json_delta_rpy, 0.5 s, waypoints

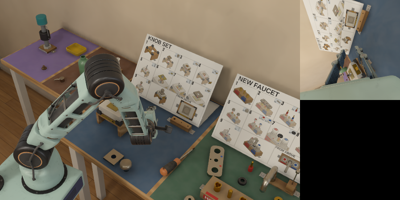R 488 -191 949, 84 22 -49, -40 -35 -85, 39. Base. Camera -475 -615 1963, 68 31 -66, 42 -91 1

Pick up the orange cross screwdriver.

{"arm": {"position": {"x": -67.2, "y": -66.8, "z": -29.5}, "rotation": {"roll": -33.2, "pitch": 4.3, "yaw": 4.3}, "grip": 0.36}, "base": {"forward": 0.0, "left": 0.5, "turn_left": 0.0}}
